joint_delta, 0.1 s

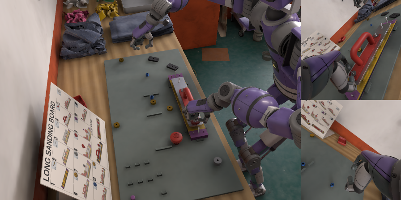R joints 116 63 -82 108 63 -69 49, 567 -261 161, 0 0 -100, 100 0 0, 13, tips 17 27 106, 17 67 108, 6 43 74, -10 40 66. L joints 117 65 -110 137 33 -52 62, 433 138 53, 10 0 -99, -86 50 -9, 13, tips 17 -27 107, 17 -66 108, 6 -43 68, -10 -41 60. Torso joints 394. Base. Camera 695 856 915, -9 -71 -70, -98 19 -7

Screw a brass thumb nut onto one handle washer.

R499500500500500500499501t500500500i500500500m500500499r500500500 L531488534523548438532501t500500500i500499499m500500506r500501505 B500500500
